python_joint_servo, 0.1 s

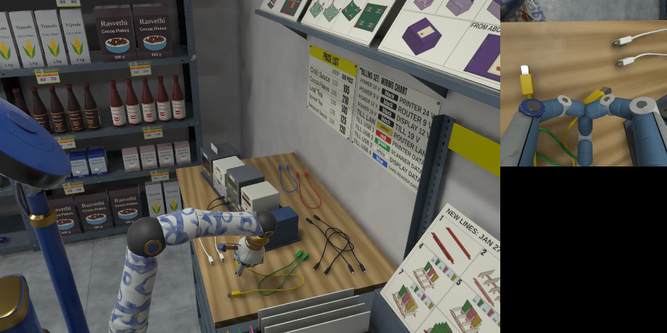R joints -11 11 -8 99 27 77 -48, 444 138 912, -11 42 -90, 73 65 21, 3, tips 0 -6 134, 9 5 128, -9 8 133. Torso joints 328. Base. Camera 69 -774 1790, 36 81 -46, 91 -42 -2
arm.servo_j([-0.199, 0.184, -0.134, 1.730, 0.472, 1.349, -0.844])
arm.gripper.move(0.003)
arm.move_thumb(0.000, -0.006, 0.134)
arm.move_index(0.009, 0.005, 0.128)
arm.move_middle(-0.009, 0.008, 0.133)
torso.move(0.328)
base.move(0.000, 0.000, 0.000)

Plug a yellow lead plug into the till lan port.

arm.servo_j([-0.217, 0.164, -0.139, 1.793, 0.496, 1.239, -0.717])
arm.gripper.move(0.000)
arm.move_thumb(0.000, 0.003, 0.128)
arm.move_index(0.007, 0.003, 0.127)
arm.move_middle(0.001, 0.000, 0.125)
